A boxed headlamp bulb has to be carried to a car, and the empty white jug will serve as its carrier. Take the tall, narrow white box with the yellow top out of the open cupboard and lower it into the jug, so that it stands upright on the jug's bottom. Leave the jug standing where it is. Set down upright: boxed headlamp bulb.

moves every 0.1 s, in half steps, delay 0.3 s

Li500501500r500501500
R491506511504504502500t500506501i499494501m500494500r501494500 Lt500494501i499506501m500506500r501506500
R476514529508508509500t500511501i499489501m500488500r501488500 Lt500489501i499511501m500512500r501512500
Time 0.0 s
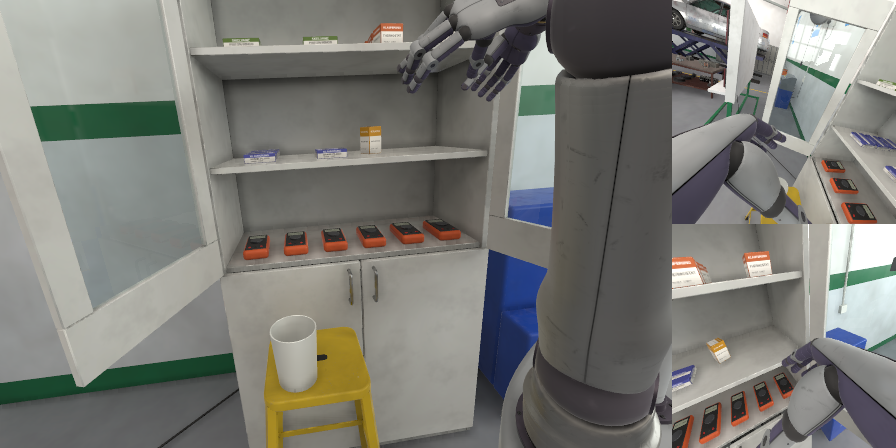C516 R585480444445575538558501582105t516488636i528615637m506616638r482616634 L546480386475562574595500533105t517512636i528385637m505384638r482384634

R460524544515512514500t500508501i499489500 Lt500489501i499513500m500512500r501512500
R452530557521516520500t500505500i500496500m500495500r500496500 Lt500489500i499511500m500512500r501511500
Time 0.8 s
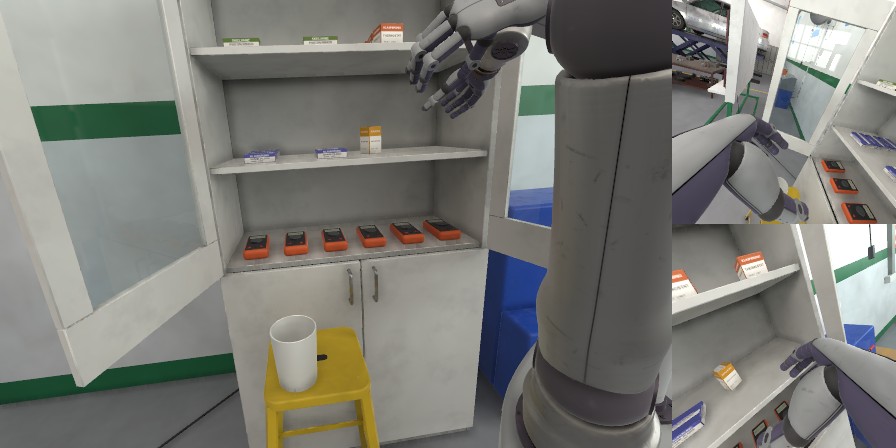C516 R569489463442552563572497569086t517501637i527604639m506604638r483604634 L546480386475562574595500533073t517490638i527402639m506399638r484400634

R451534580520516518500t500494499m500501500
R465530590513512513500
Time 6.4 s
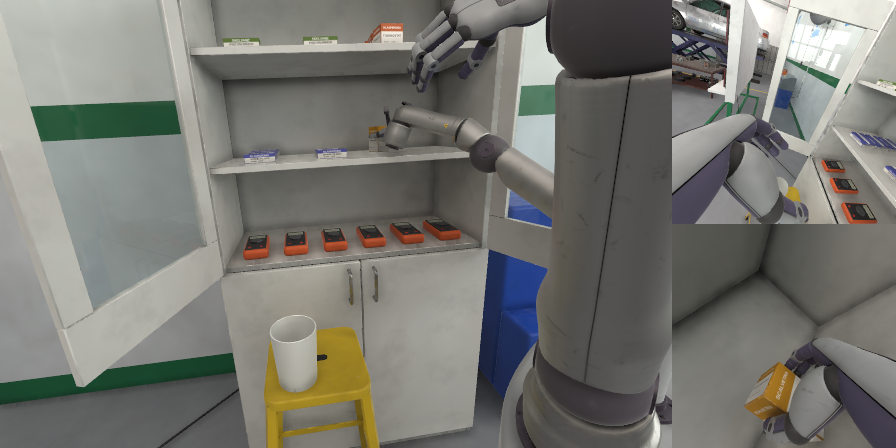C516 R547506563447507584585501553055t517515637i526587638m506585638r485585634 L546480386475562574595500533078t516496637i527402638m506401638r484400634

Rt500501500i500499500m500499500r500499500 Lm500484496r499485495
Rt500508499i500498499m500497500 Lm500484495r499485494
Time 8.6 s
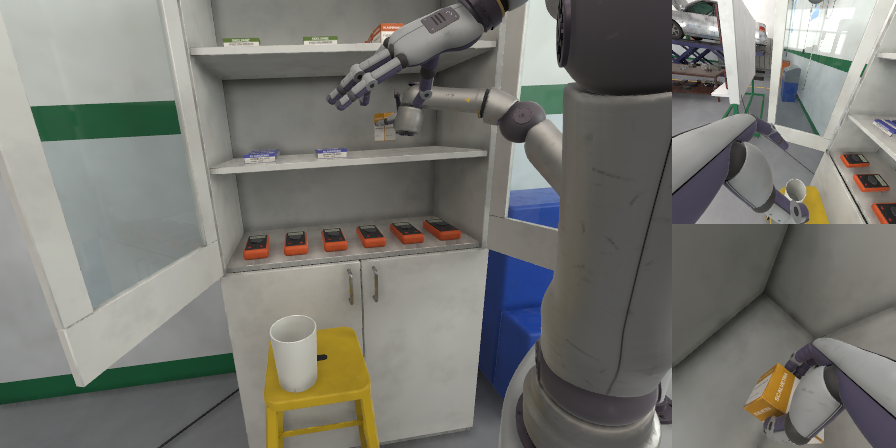C516 R550495541444506583583500556049t517515637i525581638m506582638r485581634 L525491385479575562595499532105t517496637i527402638m505336616r478340606

R474500402498492501500 L432532500485498496500
R475498401500492500500 L432534500485498496500
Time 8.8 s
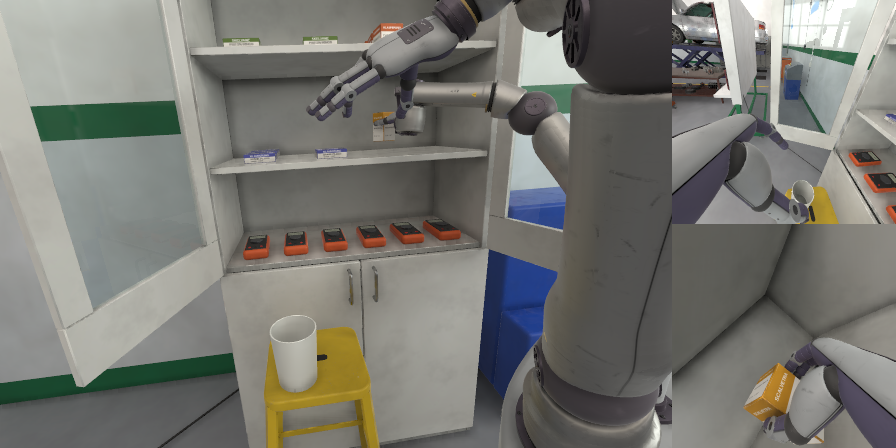C516 R547495531442506581581500558049t517515637i525581638m505582638r485581634 L518495385481579558595499533105t517496637i527402638m506334615r478340606

R474500402499492498500 L432534500483500497500
R474500402499492498500 L432534500483500497500
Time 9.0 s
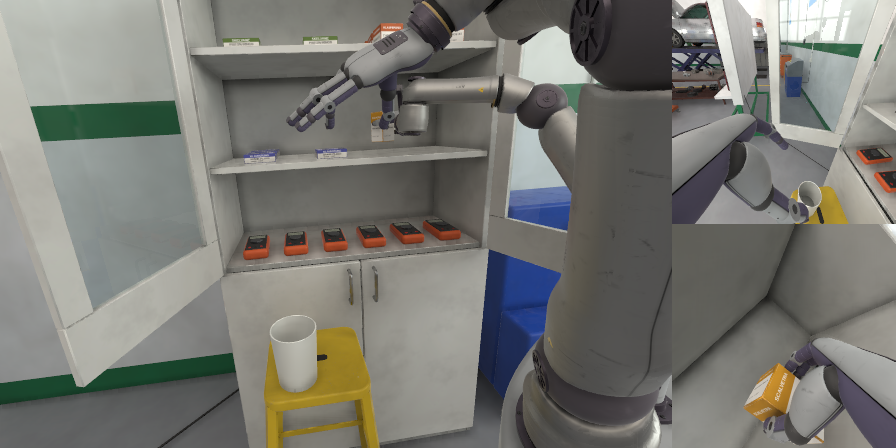C516 R544495520439506579579500561049t517515637i525581638m506581638r485581634 L510499385483583553595499532105t517496637i527402638m505332613r478340606

R474500402500492500500 L431534502485498496500
R472502403500492500500 L432534503485498496500
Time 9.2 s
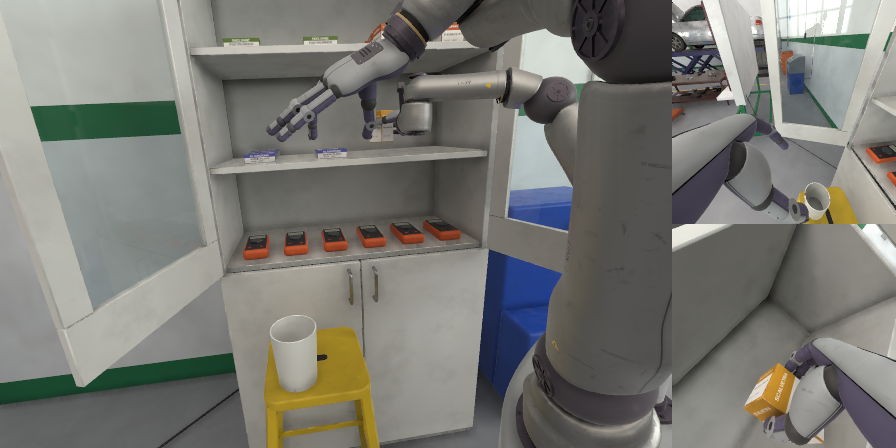C516 R542495509437506577578500563049t517515637i525581638m506581638r485581634 L503503384484586548595499533105t517496637i527402638m505330611r478340606

R471506401500492500500 L432536503485500496500
R470528414500486500500 L438540509483500497500
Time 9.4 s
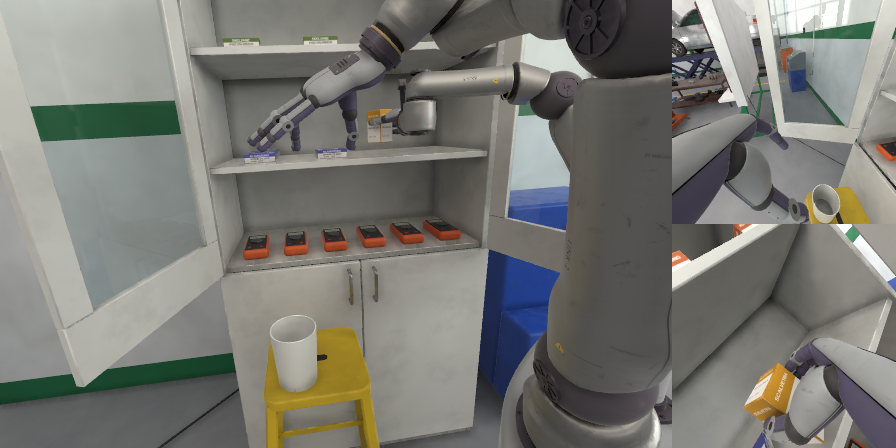C516 R539495498435507575576500565049t517515637i525581638m506581638r485581634 L495507384486589542595499532105t517496637i527402638m505330611r478340606

R466556433500480500500 L445544516483498497500
R466576451500478500500 L460552530483500497500
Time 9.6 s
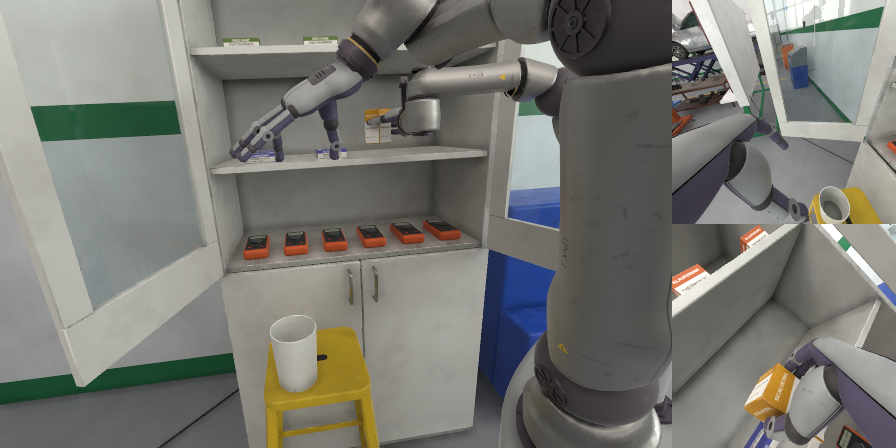C516 R536495487433507574574500568049t517515637i525581638m506581638r485581634 L488511384488592537594499533105t517496637i527402638m506330611r478340606

R465584456499478498500 L478556542486500497500
R468586464497478499500 L494556551486500497500
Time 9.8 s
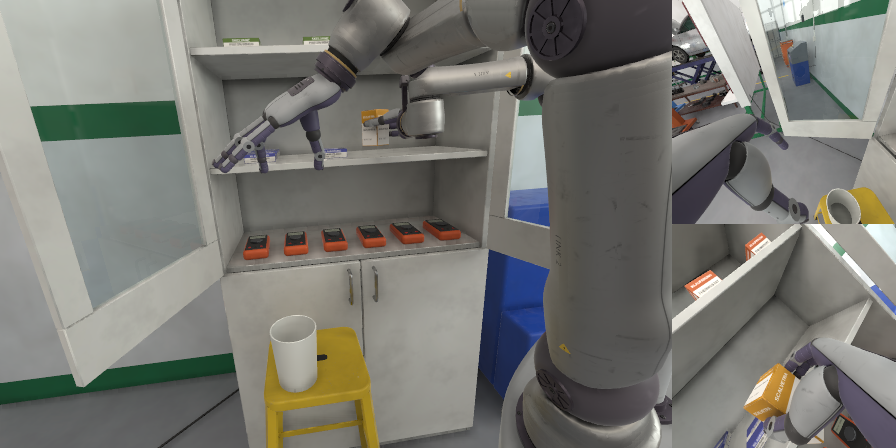C516 R532499475428506569569500572049t517515637i525581638m506581638r485581634 L480517385491595530595499533105t517496637i527402638m506330611r478340606

R468588464498476501500 L499558552488498496500
R467590462500476500500 L502560552488498496500
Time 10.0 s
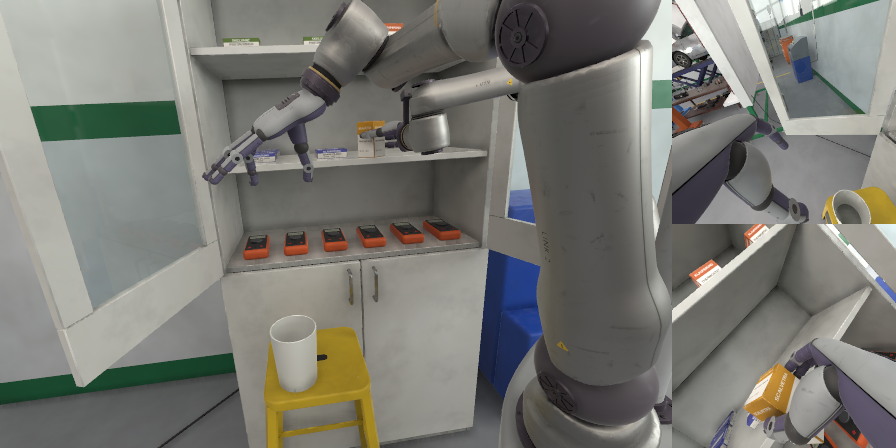C516 R528506471423506564564500577049t517515637i525581638m506581638r485581634 L476521387492596526595499533105t517496637i527402638m505330611r478340606

R467588462499476498500 L501558550488500496500
R465590463499476498500 L501556550488500496500
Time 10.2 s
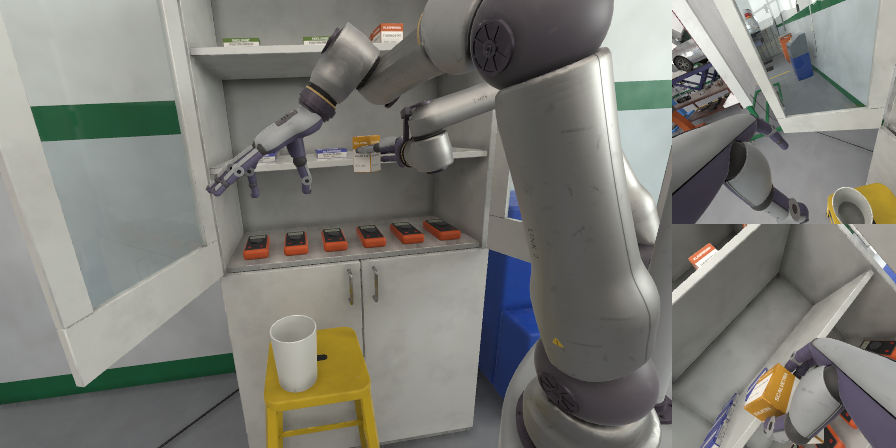C516 R525515466419506558558500582049t517515637i525581638m506581638r485581634 L475527392493598521595500533105t517496637i527402638m505330611r478340606

R466586465499476498500 L501554548488500496500
R467588462500476500500 L501554548488500496500
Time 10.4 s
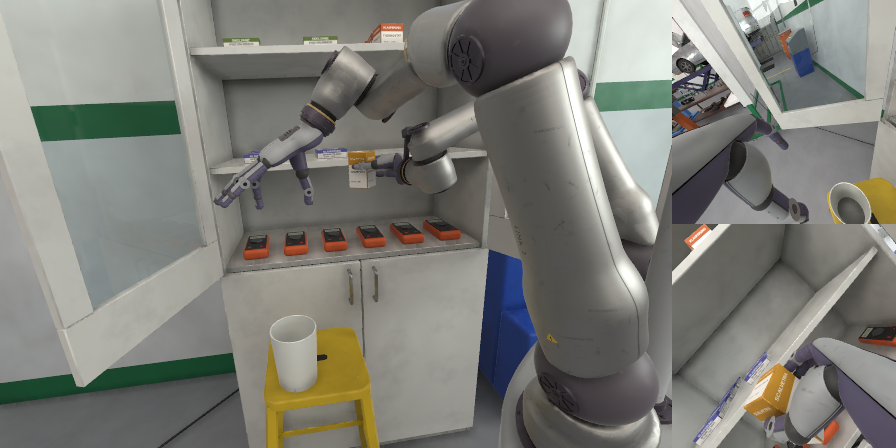C516 R521525462414506550550500587049t517515637i525581638m505581638r485581634 L476534397495599516594500533105t517496637i527402638m506330611r478340606

R467586462500476500500 L501548543491500497500
R462584458499474498500 L499542534493500497500
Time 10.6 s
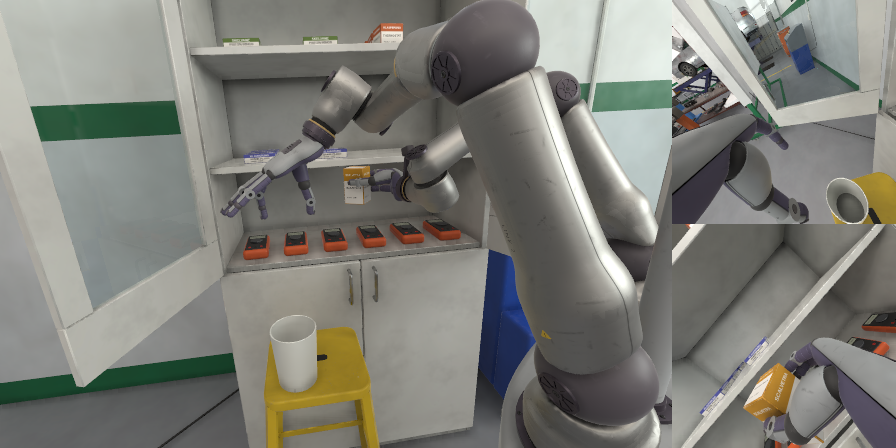C516 R517535457409506542542500591049t517515637i525581638m505581638r485581634 L476540402496599511594500533105t517496637i527402638m506330611r478340606

R458578456499472498500 L498538526494500499500
R454572451500468500500t501515498r500499500 L498532518496500498500
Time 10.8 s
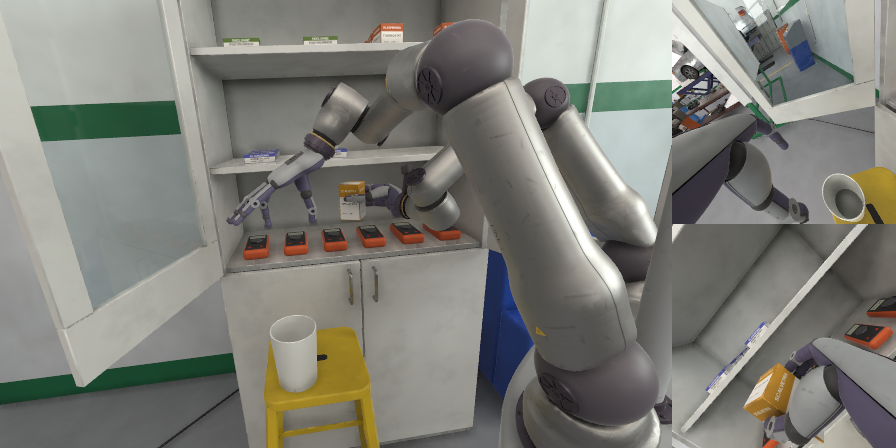C516 R513545453406506533533500594049t517515637i525581638m505581638r485581634 L476546408498600506594500533105t517496637i527402638m506330611r478340606

R452568448500466500500 L499528513497500499500
R448564446500466500500 L497526507497500499500
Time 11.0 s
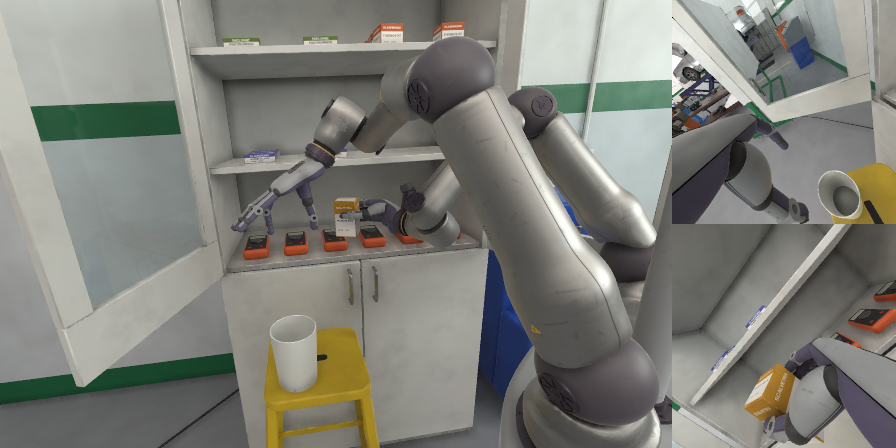C516 R508554448403507524524500597049t517515637i525581638m506581638r485581634 L476551411499600503594500533105t517496637i527402638m506330611r478340606

R448564446500466500500 L496524505
R448564446500466500500 L498524504
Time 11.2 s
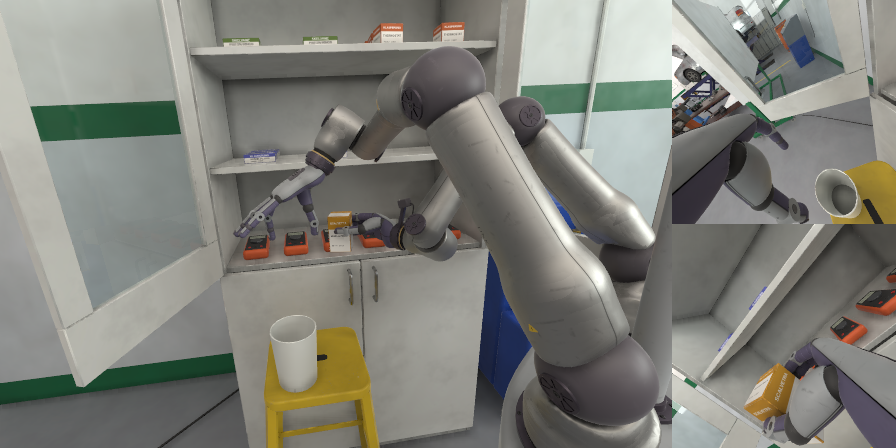C516 R503562442401507512512500599049t517515637i525581638m505581638r485581634 L476555414500600501594500533105t517496637i527402638m506330611r478340606

R448562449500466500500 L498524501
R448554453499470498500 L496524501
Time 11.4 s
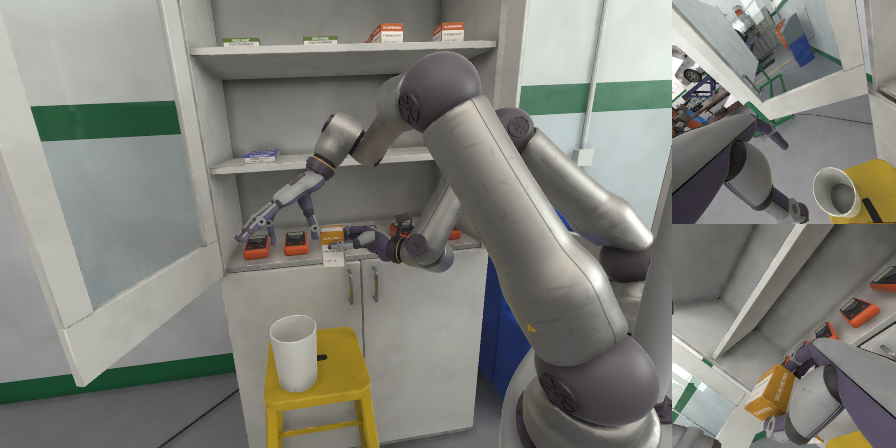C516 R497569436400507500500500600049t517516637i525581638m506582638r485582634 L475558414500600500594500534105t517496637i527402638m506330611r478340606

R447544459499476498500 L496524501
R446526467500484500500 L496524498
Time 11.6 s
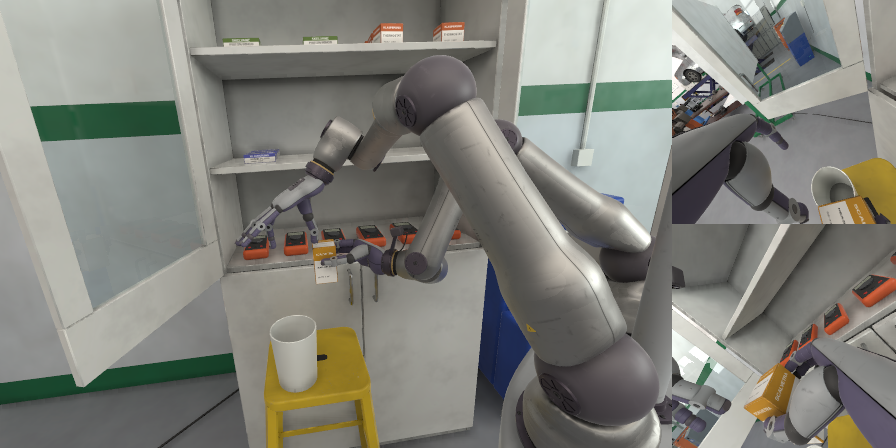C516 R491576429401507487486500599049t517516637i525581638m505582638r485582634 L475560415500600500594500533105t517496637i527402638m506330611r478340606

R444514475 L496524498
R452504480500498500500 L496522498
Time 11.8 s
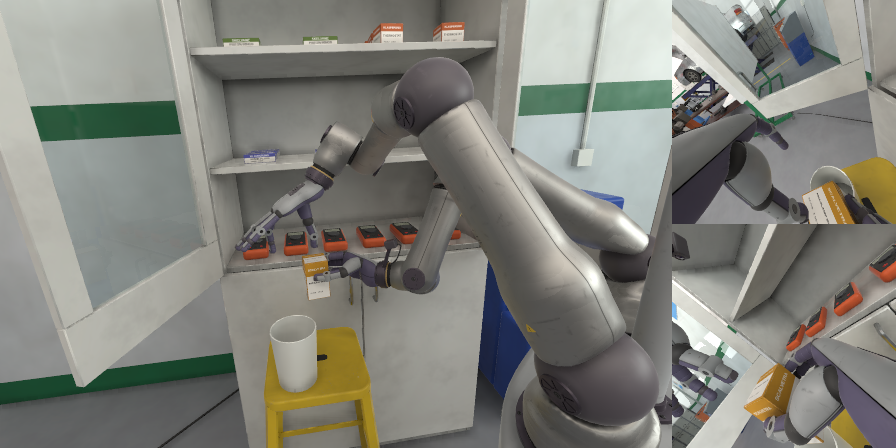C516 R486583423403507475475501597049t517516637i525581638m505582638r485582634 L475563415500600500594500533105t517496637i527402638m505330611r478340606

R461500486 L496522498
R475498493 L498516501
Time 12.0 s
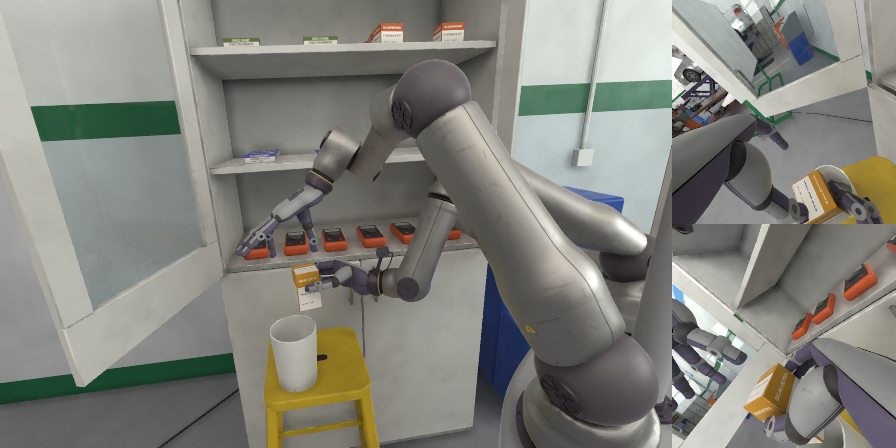C516 R480586419405507469469501595049t517516637i525581638m505582638r485582634 L474566415500600500594500533105t517496637i527402638m505330611r478340606

L500506500
hold
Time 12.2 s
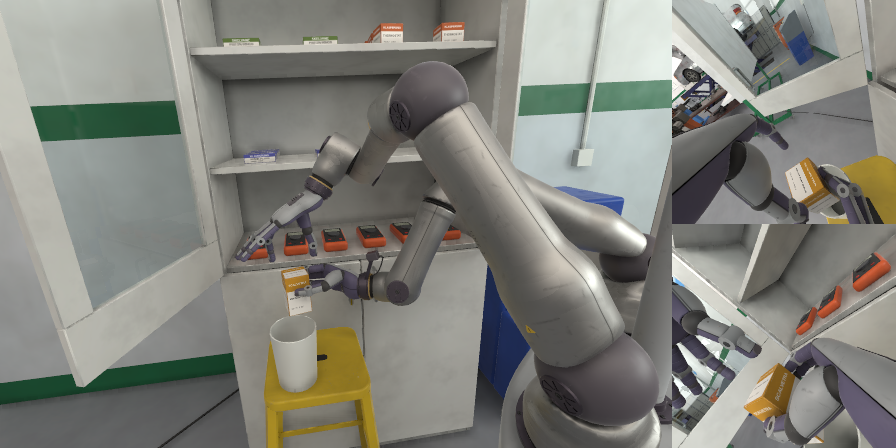C516 R474587416406507468468501595049t517516637i525581638m505582638r485582634 L474568414500600500594500533105t517496637i527402638m506330611r478340606

hold
L500502500
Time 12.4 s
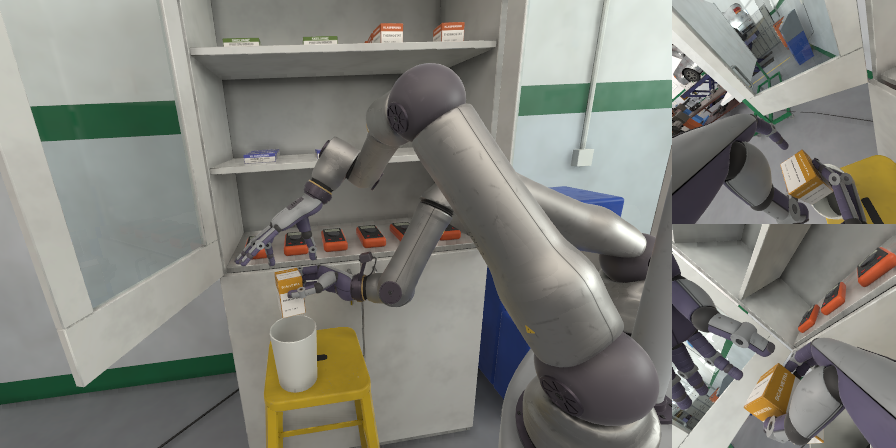C516 R471587416406507468468501595049t517516637i525581638m505582638r485582634 L474570414500600500594500533105t517496637i527402638m505330611r478340606

L495510496
L492522491500502500500
L490526490
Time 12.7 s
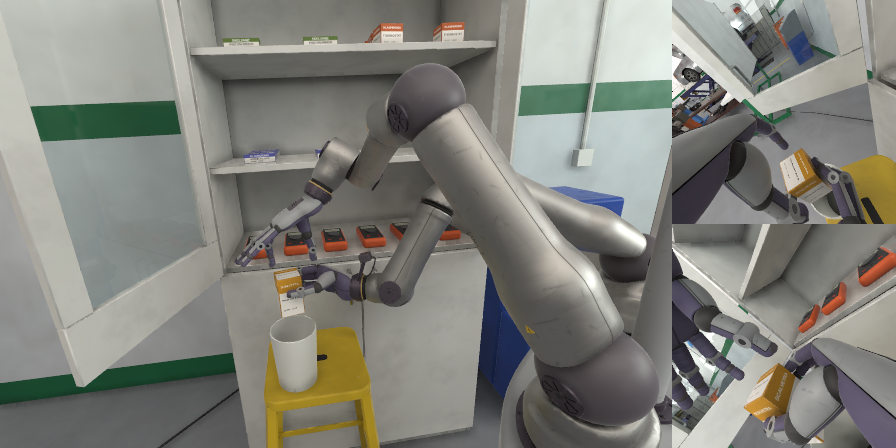C516 R471587416406507468468501595049t517516637i525581638m505582638r485582634 L474570414500600500594500533105t517496637i527402638m506330611r478340606

L493526490
L497524495
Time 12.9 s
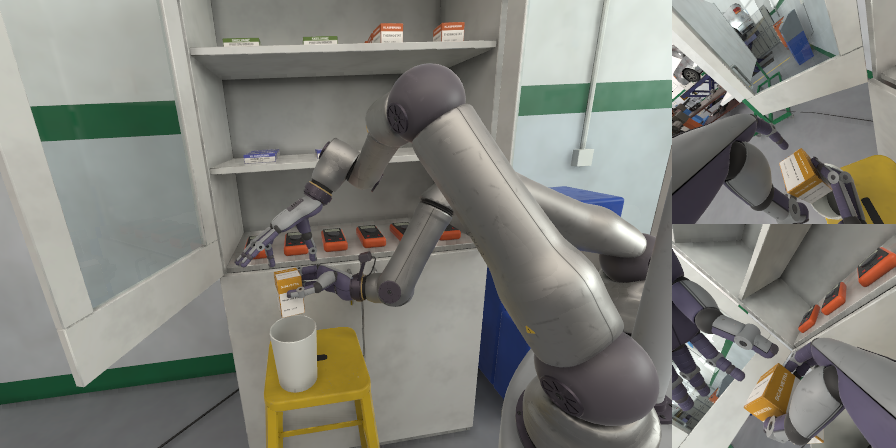C516 R471587416406507468468501595049t517516637i525581638m506582638r485582634 L473571414500600500594500533105t517496637i527402638m506330611r478340606

L499522498
L503516501
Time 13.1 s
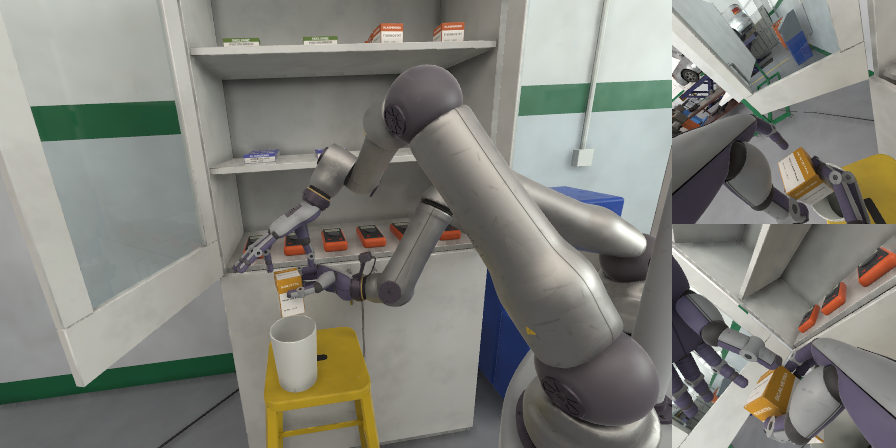C516 R471587416406507468468501595049t517516637i525581638m506582638r485582634 L472574413500600500595500533105t517496637i527402638m506330611r478340606

L506512501
L507506503
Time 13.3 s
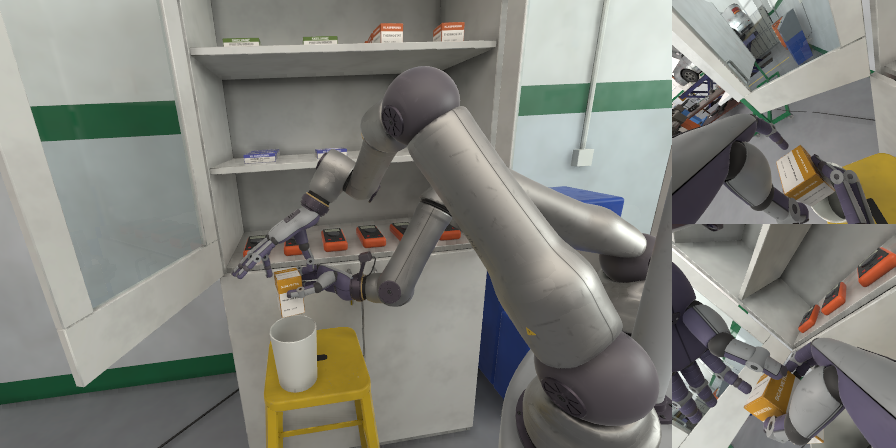C516 R471587416406507468468501595049t517516637i525581638m505582638r485582634 L472577412500600500595500532105t517496637i527402638m505330611r478340606

L508504504
L507502503
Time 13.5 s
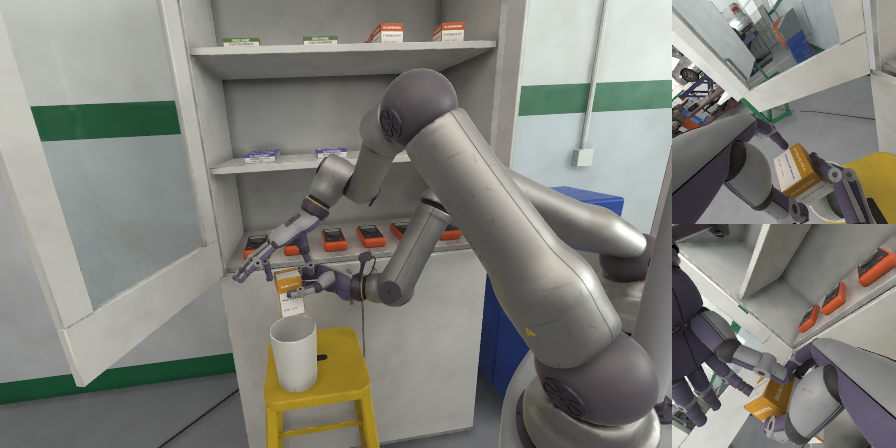C516 R471587416406507468468501595049t517516637i525581638m506582638r485582634 L472579412500600500595500533105t517496637i527402638m505330611r478340606

hold
L500500500499500498500
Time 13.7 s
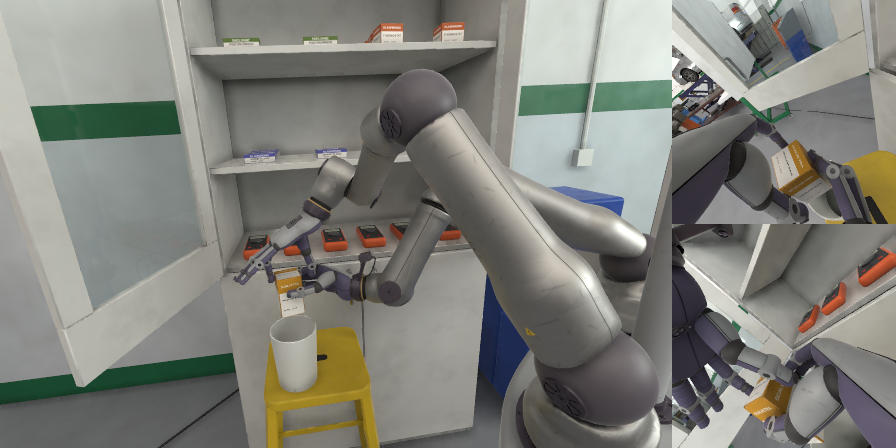C516 R471587416406507468468501595049t517516637i525581638m505582638r485582634 L473580412500600500595500533105t517496637i527402638m505330611r478340606

hold
hold
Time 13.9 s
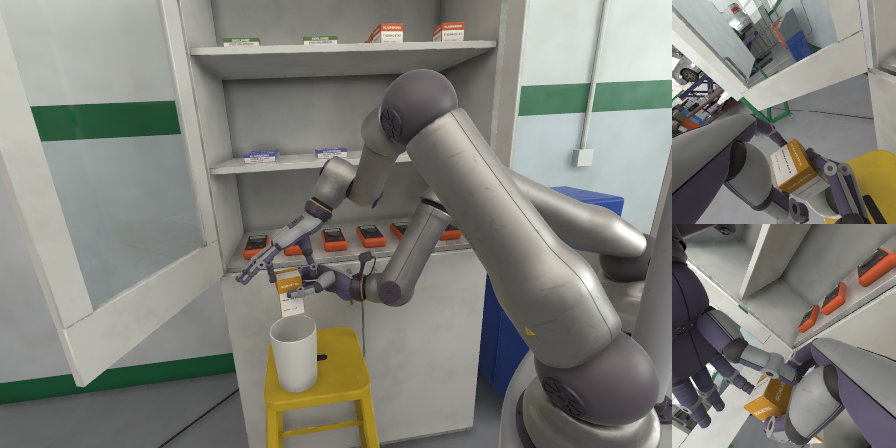C516 R471587416406507468468501595049t517516637i525581638m505582638r485582634 L473580413500600500595500533105t517496637i527401638m506330611r478340606

Lt500504501
Lt500505500
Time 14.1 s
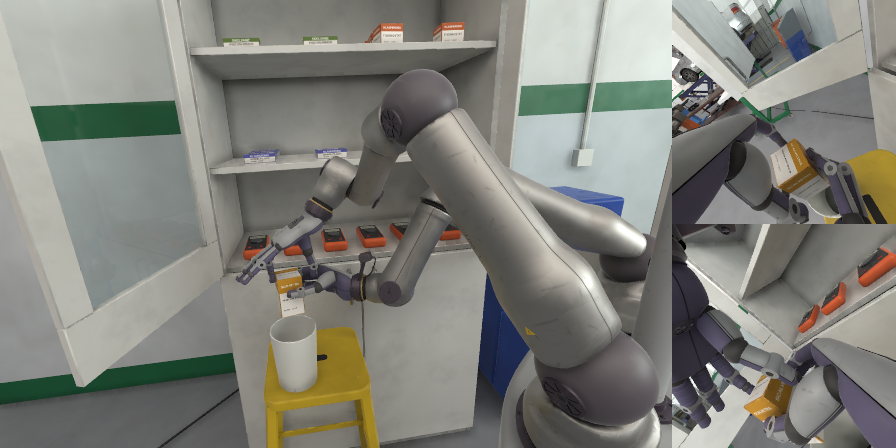C516 R471587416406507468468501595049t517516637i525581638m506582638r485582634 L474580413500600500595500533105t517496637i527401638m506330611r478340606

hold
Lt501503500
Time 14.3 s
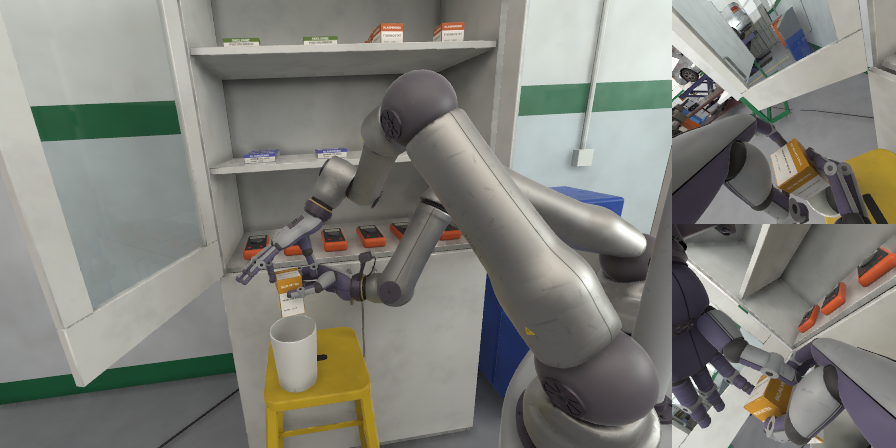C516 R471587416406507468468501595049t517516637i525581638m506582638r485582634 L473580413500600500595500533105t517496637i527401638m506330611r478340606

Lt503492502
Lt504487503
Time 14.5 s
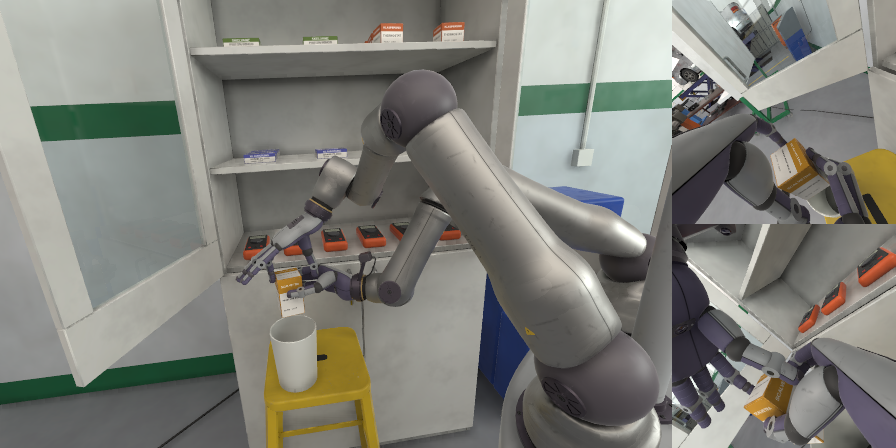C516 R471587416406507468468501595049t517516637i525581638m506582638r485582634 L473580413500600500595500533105t517500637i527401638m505330611r478340606

Lt504485503
Lt504485502
Lt504485501
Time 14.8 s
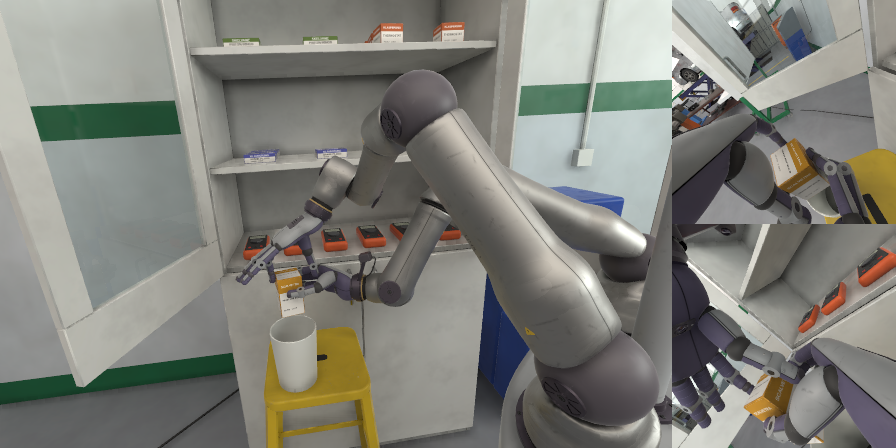C516 R471587416406507468468501595049t517516637i525581638m505582638r485582634 L473580413500600500595500533105t518498638i527401638m506330611r478340606

Lt503485500
Lt503485500
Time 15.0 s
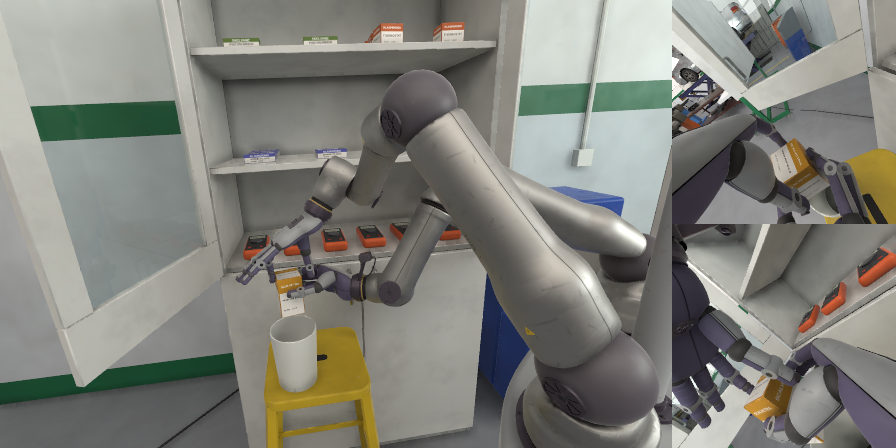C516 R471587416406507468468501595049t517516637i525581638m506582638r485582634 L473580413500600500595500533104t521486640i527401638m505330611r478340606

Lt503485499
Lt503485498
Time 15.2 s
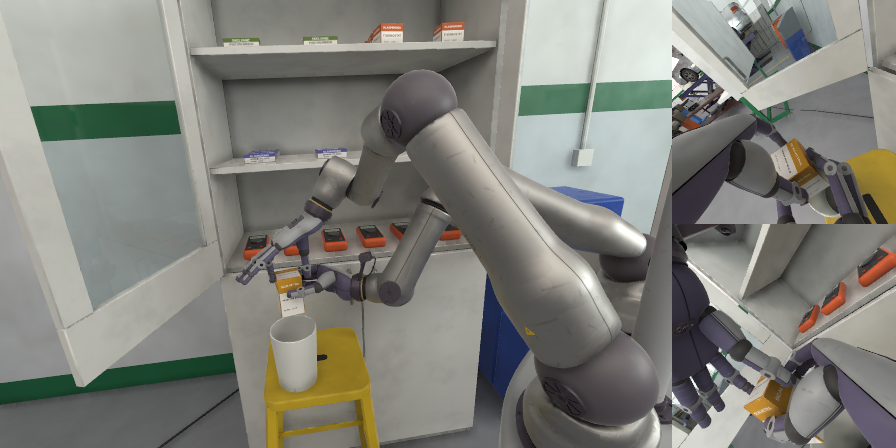C516 R471587416406507468468501595049t517516637i525581638m506582638r485582634 L473580413500600500595500533097t523479641i527401638m506330611r478340606

Lt502485498
Lt503485498
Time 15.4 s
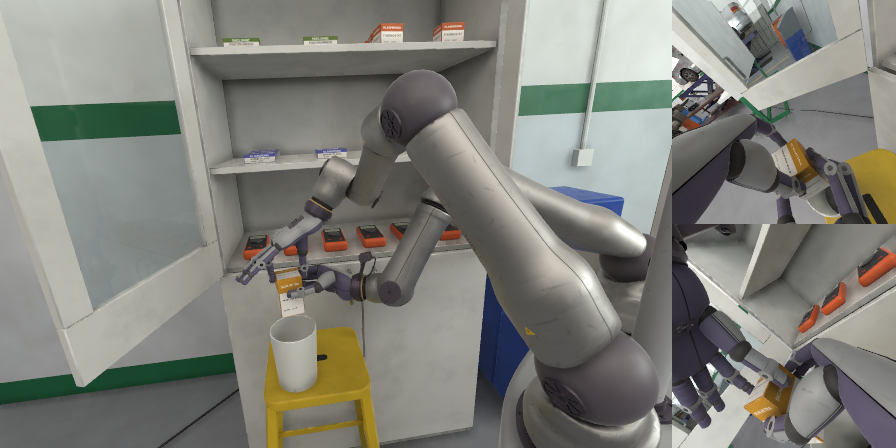C516 R471587416406507468468501595049t517516637i525581638m506582638r485582634 L473580413500600500595500533088t525471641i527401638m506330611r478340606

Lt503486498
Lt505487498i500505501
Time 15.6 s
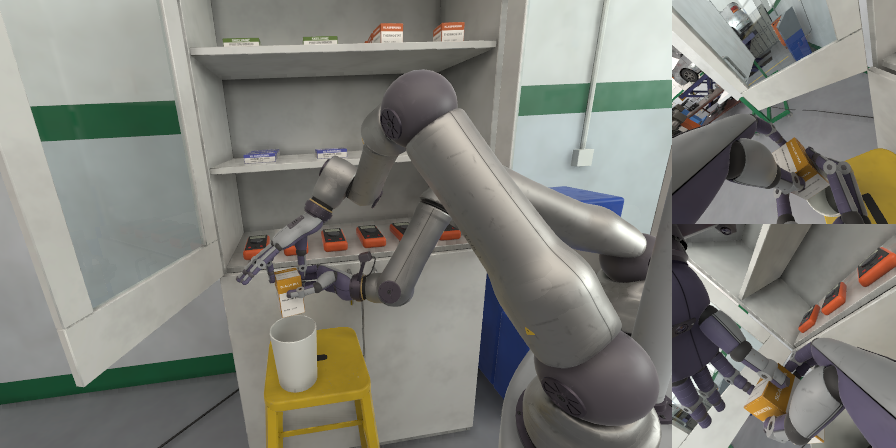C516 R471587416406507468468501595049t517516637i525581638m505582638r485582634 L474580413501600500595500532085t526467640i527399638m506330611r478340606

Rt501511499i500493499r500499500 Lt503488498
Rt500504500i500497500m500498500 Lt501488498
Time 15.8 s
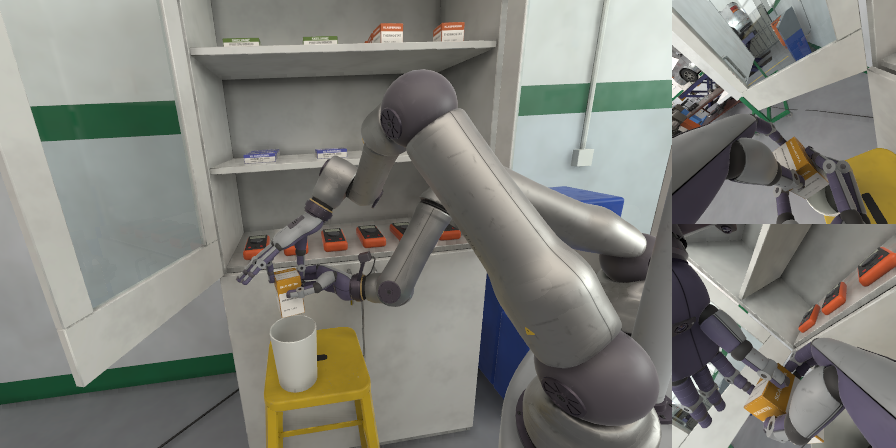C516 R471587415406507468468501595049t517516637i525582638m506582638r485582634 L474580413501600500595499532084t526465640i527398637m505330611r478340606

Rt500499500i500501500m500501500r500501500
Rt500499500
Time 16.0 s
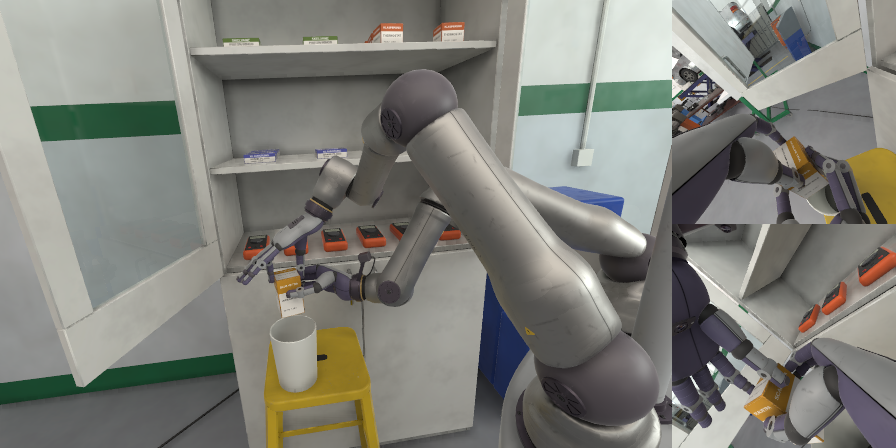C516 R471587415406507468468501595050t517516637i525582639m506582638r485582634 L474580413501600500595499532084t527465640i527397638m506330611r478340606

Rt500498500i500502500m500502500r500502500
Rt500498500i500502500m500502500r500503500
Rt500495500i501506500m500506500r499506500
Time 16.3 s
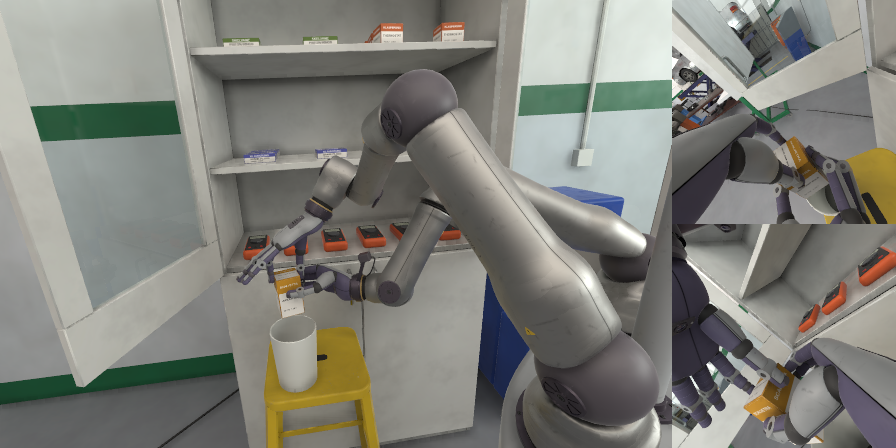C516 R471587415406507468468501595051t517515637i525583639m505583638r485582634 L474580413501600500595499532084t527464640i527397638m506330611r478340606

Rt500492499i501511499m500511499r499511500
Rt500488499i501515499m500515499r499515500
